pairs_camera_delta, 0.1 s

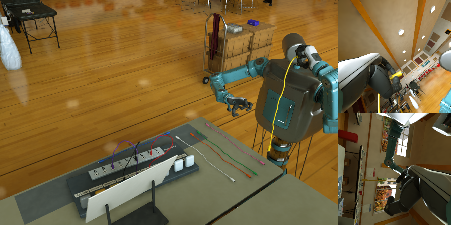R 395 7 1589, -6 72 -70, 79 -39 -47, 29, tips 16 17 107, 16 77 108, 6 43 75. L 554 -243 1287, -33 -7 94, 16 98 13, 1, tips 19 -35 106, 19 -56 108, 6 -46 62. Base. Camera 1244, 0 -85 -53

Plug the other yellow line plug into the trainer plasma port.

R: position x=+18 y=+5 z=-26 rotation rx=+4.8 ry=-6.2 rz=+5.8 grip=+1 thumb thumb_x=+0 thumb_y=+0 thumb_z=+0 index index_x=+0 index_y=+0 index_z=+0 middle middle_x=+0 middle_y=+0 middle_z=-1 | L: position x=+1 y=-23 z=-14 rotation rx=+0.3 ry=-0.4 rz=+0.0 grip=-1 thumb thumb_x=+1 thumb_y=-13 thumb_z=-7 index index_x=+3 index_y=+13 index_z=-8 middle middle_x=+0 middle_y=+0 middle_z=+0 | base forward=+0 left=+0 turn_left=+0.0
